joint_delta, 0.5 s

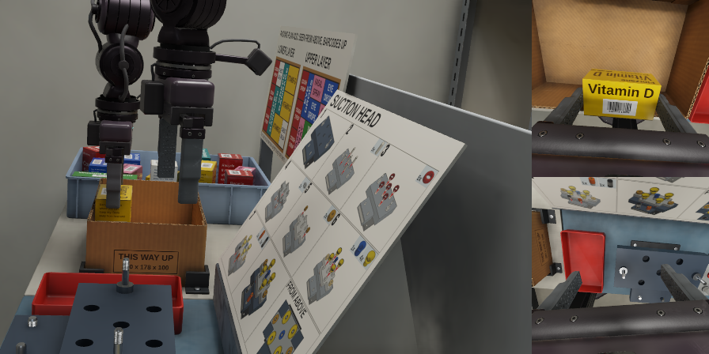R joints 110 73 -118 114 -80 2 130, 408 -349 220, 0 0 -100, 0 -100 0, 110. L joints 89 8 -112 98 -68 -5 -11, 385 -17 118, 1 0 -100, -18 -98 -1, 96. Torso joints 827. Base. Camera 227 -1131 409, 34 91 -22, 94 -33 9

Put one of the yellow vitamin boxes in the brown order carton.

R500500500501500500500500 L433480452433559456458495 B500500500
